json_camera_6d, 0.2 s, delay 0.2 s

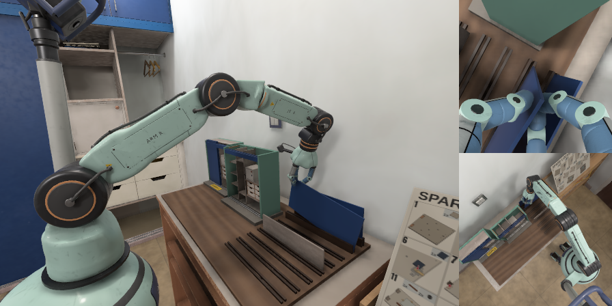R 255 111 799, -11 86 50, 86 -18 48, 0, tips 0 -10 147, 6 4 145, -5 4 146. Base. Camera 476, -8 -97 -21
{"arm": {"position": [0.255, 0.111, 0.799], "rotation": [-0.503, -0.478, 0.720, 0.858, -0.175, 0.484], "gripper": 0.000, "thumb": [0.000, -0.010, 0.147], "index": [0.006, 0.004, 0.145], "middle": [-0.005, 0.004, 0.146]}, "base": [0.000, 0.000, 0.000]}

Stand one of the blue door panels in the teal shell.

{"arm": {"position": [0.266, 0.058, 0.759], "rotation": [-0.516, -0.264, 0.815, 0.856, -0.178, 0.485], "gripper": 0.000, "thumb": [0.000, 0.003, 0.139], "index": [-0.008, -0.005, 0.136], "middle": [0.009, -0.005, 0.136]}, "base": [0.000, 0.000, 0.000]}
